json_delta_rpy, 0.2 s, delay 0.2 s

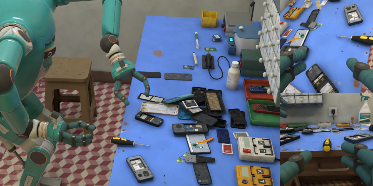R 400 -438 796, 100 -1 2, -2 -100 2, 45, tips 0 -31 146, 12 30 146, -12 31 146. L 551 -308 878, 51 -65 -57, -86 -37 -35, 62, tips 0 40 145, 12 -39 146, -12 -39 147. Camera 684 -1731 1784, -7 85 -53, 100 10 2

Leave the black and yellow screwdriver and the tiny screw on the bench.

{"done": true}
